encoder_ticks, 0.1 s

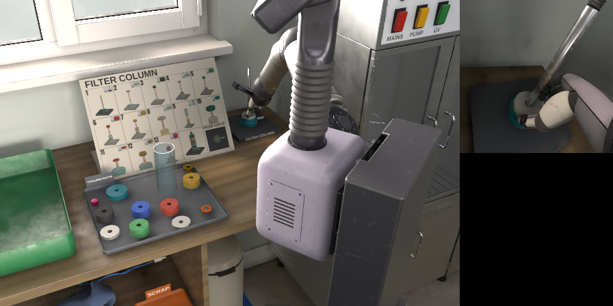R joints 128 41 -21 76 73 9 -33, 512 -573 58, 42 6 -91, 15 -99 0, 27, tips 14 12 104, 13 66 105, 5 38 53, -9 36 47. Torso joints 774. Base. Camera -243 683 811, 47 -71 -53, -83 -55 -1
3502,2516,1811,2918,2874,2156,1669,27,14,12,104,13,66,105,5,38,53,-9,36,47,774,0,0,2048

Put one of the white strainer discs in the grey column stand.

3502,2516,1811,2918,2873,2155,1670,13,14,16,104,13,62,105,5,37,53,-9,36,47,774,0,0,2048
